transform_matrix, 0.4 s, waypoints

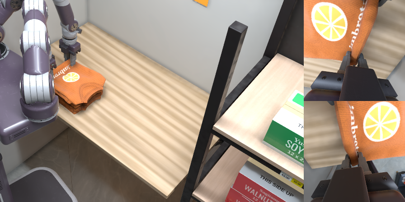R 286 181 97, 5 0 -100, 19 -98 1, 26. L 428 211 99, -5 -2 -100, -28 96 0, 26. Base. Camera -371 -1161 1519, 49 48 -73, 76 -64 9
right matrix: 0.980 0.194 0.045 0.286 0.194 -0.981 0.001 0.181 0.045 0.007 -0.999 0.097; gripper: 0.026
left matrix: -0.959 -0.279 -0.052 0.428 -0.279 0.960 -0.019 0.211 0.055 -0.003 -0.998 0.099; gripper: 0.026
base: 0.000 0.000 0.000

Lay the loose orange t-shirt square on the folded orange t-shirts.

right matrix: 0.980 0.193 0.046 0.284 0.193 -0.981 0.005 0.190 0.046 0.005 -0.999 0.097; gripper: 0.052
left matrix: -0.949 -0.310 -0.049 0.425 -0.310 0.951 -0.015 0.223 0.051 0.001 -0.999 0.099; gripper: 0.053
base: 0.001 -0.001 0.000
